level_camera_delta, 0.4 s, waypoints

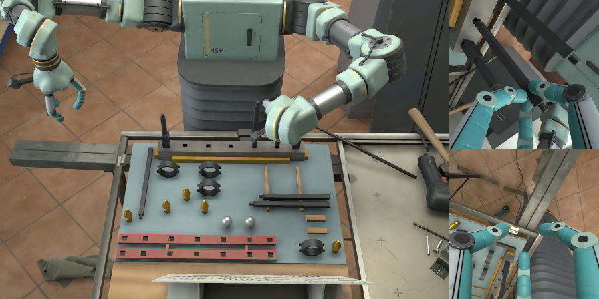R -410 941 915, 0 100 0, 14 0 99, 46, tips 0 -31 147, 27 16 147, -26 15 147. L 158 955 928, 10 61 79, -92 -25 31, 6, tips 0 16 144, -3 -5 140, -12 -3 145. Base. Camera 1186, 0 77 64, 100 0 0

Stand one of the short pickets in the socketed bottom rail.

R500500500500500500501t500499500i500500500m500500500 L500504499500504500512t499477486i483517482m531514474 B500500500
